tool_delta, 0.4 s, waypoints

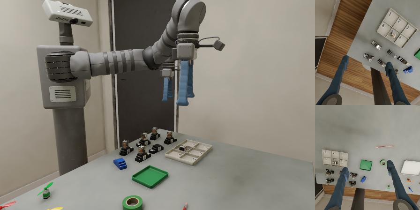R 91 116 644, 0 100 0, -29 0 -96, 124. L 58 208 1144, -2 100 -1, -25 -2 -97, 120. Camera 444, 0 21 98, 100 0 0

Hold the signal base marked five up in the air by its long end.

R500500500 L500588566481482445424
